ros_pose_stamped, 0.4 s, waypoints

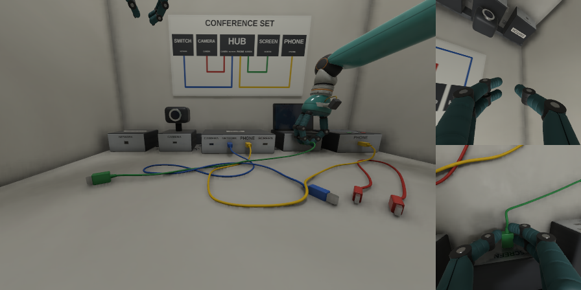R 536 -482 894, 3 17 -99, 29 94 17, 12, tips 0 -19 144, 12 7 146, -12 14 146. L 677 -4 1246, 77 15 -62, -18 98 1, 20, tips 0 19 146, 12 -18 147, -12 -18 147. Base. Head -20 12. Camera 186 -32 984, 92 -34 -21, -34 -94 0
right_pose: {position: {x: 0.5362, y: -0.4822, z: 0.8943}, orientation: {x: 0.149, y: 0.985, z: 0.086, w: 0.004}}
right_gripper: {position: 0.0121}
right_thumb: {thumb_x: 0.0000, thumb_y: -0.0186, thumb_z: 0.1444}
right_index: {index_x: 0.0115, index_y: 0.0071, index_z: 0.1457}
right_middle: {middle_x: -0.0115, middle_y: 0.0141, middle_z: 0.1457}
left_pose: {position: {x: 0.6768, y: -0.0037, z: 1.2464}, orientation: {x: -0.081, y: 0.897, z: 0.044, w: 0.432}}
left_gripper: {position: 0.0203}
left_thumb: {thumb_x: 0.0000, thumb_y: 0.0192, thumb_z: 0.1455}
left_index: {index_x: 0.0115, index_y: -0.0182, index_z: 0.1470}
left_middle: {middle_x: -0.0115, middle_y: -0.0183, middle_z: 0.1470}
base: {forward: 0.0000, left: 0.0000, turn_left: 0.000}
head: {pan: -0.350, tilt: 0.211}

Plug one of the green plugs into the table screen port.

right_pose: {position: {x: 0.5356, y: -0.4820, z: 0.8951}, orientation: {x: 0.149, y: 0.985, z: 0.086, w: 0.004}}
right_gripper: {position: 0.0326}
right_thumb: {thumb_x: 0.0000, thumb_y: -0.0249, thumb_z: 0.1457}
right_index: {index_x: 0.0115, index_y: 0.0243, index_z: 0.1467}
right_middle: {middle_x: -0.0115, middle_y: 0.0248, middle_z: 0.1472}
left_pose: {position: {x: 0.6767, y: -0.0035, z: 1.2465}, orientation: {x: -0.081, y: 0.897, z: 0.044, w: 0.433}}
left_gripper: {position: 0.0204}
left_thumb: {thumb_x: 0.0000, thumb_y: 0.0192, thumb_z: 0.1460}
left_index: {index_x: 0.0115, index_y: -0.0184, index_z: 0.1471}
left_middle: {middle_x: -0.0115, middle_y: -0.0184, middle_z: 0.1471}
head: {pan: -0.349, tilt: 0.211}
